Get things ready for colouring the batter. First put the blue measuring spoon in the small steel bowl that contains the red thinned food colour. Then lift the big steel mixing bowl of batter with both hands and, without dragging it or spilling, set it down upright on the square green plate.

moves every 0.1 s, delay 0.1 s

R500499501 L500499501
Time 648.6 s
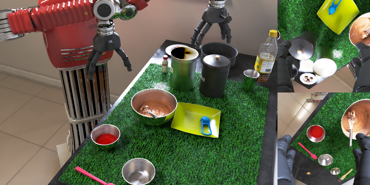C537 R475640472500600500593500536126t518426647i518574647m482574647r482426647e394594468 L576633515500600500407500464126t518574647i518426647m482426647r482574647e559574595

hold
L501498502
L502497504499499500500
R499498501 L504497506
L506497508499499499500
L508497510499498499500
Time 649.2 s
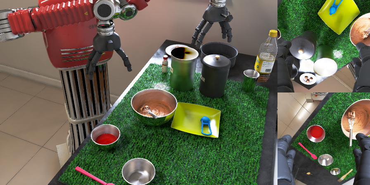C537 R475640472500600500593500536126t518426647i518574647m482574647r482426647e394594468 L577633516500600499407500463126t518574647i518426647m482426647r482574647e559575597

L510497512498498499500e500502513
L511497514498498500500e500502515
L512497516498498500500e501504516
L513497517498497500500e502507518
L513498518497497500500e502509519
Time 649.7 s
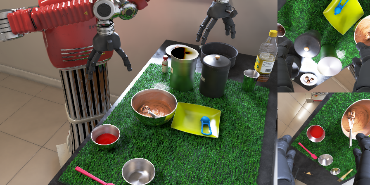C537 R475640472500600500593500536126t518426647i518574647m482574647r482426647e394594468 L583632523501600496409499459126t518574647i518426647m482426647r482574647e559577603

L514500519497497500500e502510520
L514501520497498500500e502511520
L513503520497498500500e503513520
L512505519497498500500e503516520
L511507518497498501500e503517519
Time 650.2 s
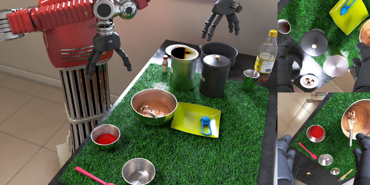C537 R475640472500600500593500536126t518426647i518574647m482574647r482426647e394594468 L590633532501599490411496455126t518574647i518426647m482426647r482574647e561582614

L510508517496499501500
L509509515496499501500
L507511512497500501500
L505513509497501502500e505523511
L503514506496502502500e506526509
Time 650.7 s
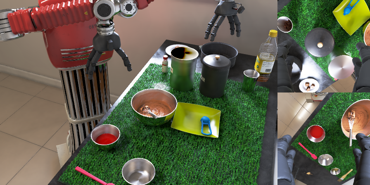C537 R475640472500600500593500536126t518426647i518574647m482574647r482426647e394594468 L595639540499598483411491455126t518574647i518426647m482426647r482574647e562593623

L502515503496502502500e506527507
L500515499496503501500e506526504
L497514495496504501500e506526501
L496513492496505501500e506525498
L495513489497506501500e507525494
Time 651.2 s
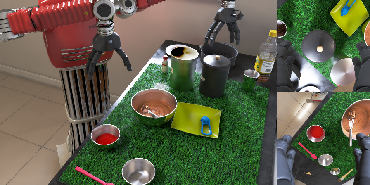C537 R475640472500600500593500536126t518426647i518574647m482574647r482426647e394594468 L595647539495597475409485461126t518574647i518426647m482426647r482574647e565606627

L493511486497506500500e507523492
L491510483497507500500e506520491
L489507480496507499500e507518488
L489505478497507499500e506518485
L488502477497508498500
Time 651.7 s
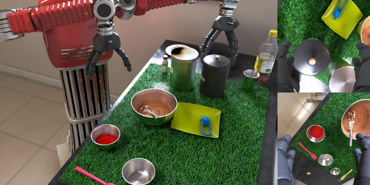C537 R475640472500600500593500536126t518426647i518574647m482574647r482426647e394594468 L590653530492595470405483473126t518574647i518426647m482426647r482574647e569618622

L487500477497508497500
Re500500501 L486498476496509497500e505509482
L486496476497509497500e505506482
L486493475497509496500e505504480
L485492476497508495500e505502480
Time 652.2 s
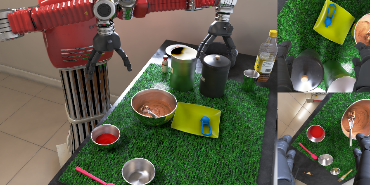C537 R475640472500600500593500536126t518426647i518574647m482574647r482426647e394594468 L584652517492594467401487489126t518574647i518426647m482426647r482574647e572624613

L486492479498507495500e504499482
L486490480498508495500e503498482
L487489481498507495500e502499484
L488490483498506495500e502497485
L489489485498506495500e501497486
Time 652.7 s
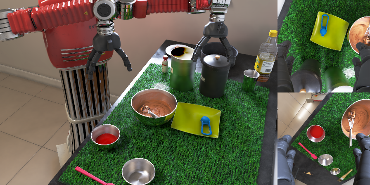C537 R475640472500600500593500536126t518426647i518574647m482574647r482426647e394594468 L577648505496593465400496502126t518574647i518426647m482426647r482574647e574625603

L490489487498505495500e501496487
L491490488499505495500e501496488
L492490490499504495500e501493490
L493491492499503496500
L494492493499503497500
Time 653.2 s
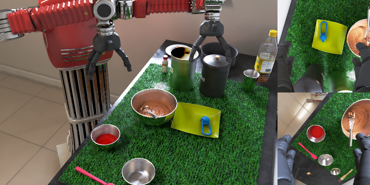C537 R475640472500600500593500536126t518426647i518574647m482574647r482426647e394594468 L573644498501593463401505511126t518574647i518426647m482426647r482574647e574622596

L495494495499503498500
L496495497
L497496498499501499500
L499497500500500499500
hold
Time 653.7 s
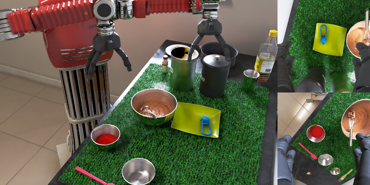C537 R475640472500600500593500536126t518426647i518574647m482574647r482426647e394594468 L571642496502592462401509514126t518574647i518426647m482426647r482574647e574621593

hold
hold
hold
hold
L499498501
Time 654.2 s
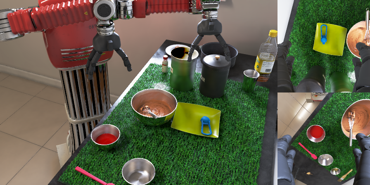C537 R475640472500600500593500536126t518426647i518574647m482574647r482426647e394594468 L571641496503592462401509514126t518574647i518426647m482426647r482574647e574621593

hold
hold
R498499500
R492499498t500504500i500496500m500496500r500504500 L500505498t500496500i500504500m500504500r500496500
R484499495t500507500i500493500m500493500r500507500 L501513494t500493500i500508500m500508500r500492500
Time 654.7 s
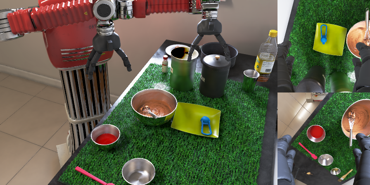C537 R474640472500600500593500536126t518426647i518574647m482574647r482426647e394594468 L571641496503592462401509514126t518574647i518426647m482426647r482574647e574621593

R474498491t500510500i500490500m500490500r500510500 L501522489t500490500i500510500m500510500r500490500
R466498488t500510500i500490500m500490500r500510500 L501529485t500490500i500510500m500510500r500490500e500506495
R459498485t500509500i500490500m500490500r500510500 L502537481t500491500i500510500m500510500r500490500e500506494
R454499484t500506500i500490500m500490500r500510500 L502543479t500493500i500510500m500510500r500490500
R452499483t500505500i500489500m500489500r500511500 L503546478t500495500i500511500m500511500r500489500
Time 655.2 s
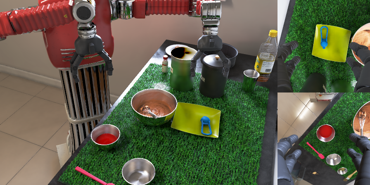C537 R458640466500600500593500536101t518441647i518559647m482559647r482441647e380596465 L572657488503593462401508514102t518559647i518441647m482441647r482559647e574624590

R453498483t500505500i500489500m500489500r500511500e455504501 L503543478t500495500i500511500m500511500r500489500
R457498485t500507500i500489500m500489500r500511500 L502538481499501500500t500494500i500511500m500511500r500489500
R464498488t500508500i500489500m500489500r500511500 L502531485t500493500i500511500m500511500r500489500
R474499491t500508500i500489500m500489500r500511500 L502521489t500492500i500512500m500512500r500488500
R482499494t500508500i500489500m500489500r500511500 L501515493t500491500i500512500m500512500r500488500
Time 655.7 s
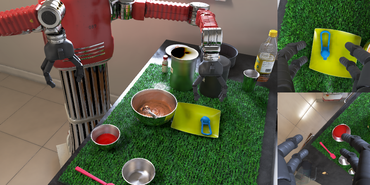C537 R436640457500600500593500536075t518451647i518542647m482542647r482458647e358599465 L573678478502592462401508515076t518550647i518458647m482458647r482542647e573630583

R491499497t500508500i500495500m500495500r500505500 L500506497t500491500i500505500m500505500r500495500
R497498500t500508500i500495500m500495500r500505500 L500501500t500491500i500505500m500505500r500495500
Rt500509500i500496500m500496500r500504500 Lt500491500i500504500m500504500r500496500
Rt500500499i500498499m500498499r500502499 Lt500495500
Rt500508498i500486497m500486497r500514497 Lt500495500i500502500m500502500r500498500
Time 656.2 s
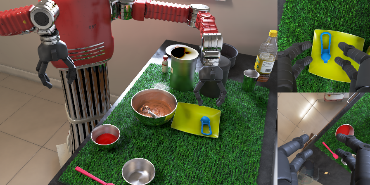C537 R433640456500600500593500536053t518464647i518533647m482533647r482467647e354600466 L574681476502592462401508515052t518536647i518468647m482468647r482532647e573632581

Rt500502500i500499500m500499500r500501500 Lt500497499i500504499m500504499r500496499
R500498502t500505500 Lt500493499i500510498m500510498r500490498
Rt500502501i500505501m500505501r500495501 Lt500498500i500499500m500499500r500501500
hold
R499498501 Li500495501m500495501r500505501
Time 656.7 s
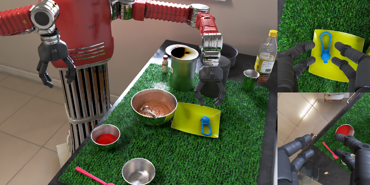C537 R433640456500600500593500536046t518468647i518531647m482531647r482469647e354600466 L574681476502592462401508515041t518530646i518473646m482473646r482527646e573632581

hold
hold
L500505500
L500514500
L500523500500499500500
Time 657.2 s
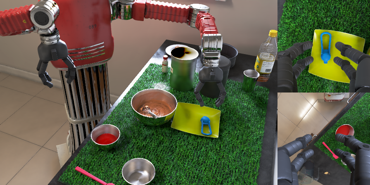C537 R433639456500600500593500536046t518469647i518531647m482531647r482469647e354600466 L574683476502592462401508515045t518530647i518470647m482470647r482530647e573632581

L500529500
L500533500
L500534500
L499532500
L499527500
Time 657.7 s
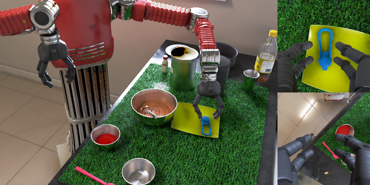C537 R433640456500600500593500536046t518469647i518531647m482531647r482469647e354600466 L574699476502592462401508514045t518530647i518470647m482470647r482530647e572637580

L500519501
L500513501
L500506501
hold
hold
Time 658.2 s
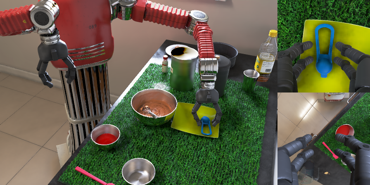C537 R433640456500600500593500536046t518469647i518531647m482531647r482469647e354600466 L574708476502592462401508514045t518530647i518470647m482470647r482530647e572641580

L499501500
L499504500t500498500i500502500m500502500r500498500
Lt500495500i500505500m500505500r500495500
L500502501t500495500i500505500m500505500
Lt500495500i500505500m500505500r500495500
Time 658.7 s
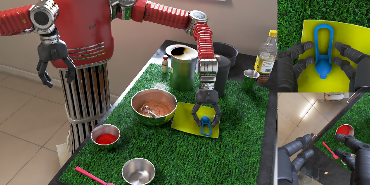C537 R433639456500600500593500536046t518469647i518531647m482531647r482469647e354600466 L573708475502592461401508514039t518527647i518472647m482472647r482528646e572641579

L501502501500499499500t500495500i500505500m500505500r500495500
Lt500496500i500505500m500505500
Lm500501500r500496500
Lt500498499i500504498m500505498r500496499
L501501501t500495498i500508497m500510497r500491498
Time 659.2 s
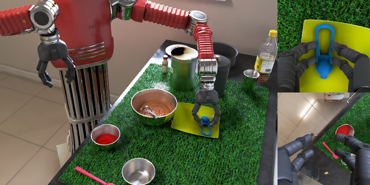C537 R433639456500600500593500536046t518469647i518531647m482531647r482469647e354600466 L573708475503592461401509513027t518521647i518479647m482476647r482526646e571641579

L501498501t500492497i500511496m500514495r500487496
L500494501r500487497
L500490501
L500486501t500507503i500491504m500501501r500495501
L500480501r500494501
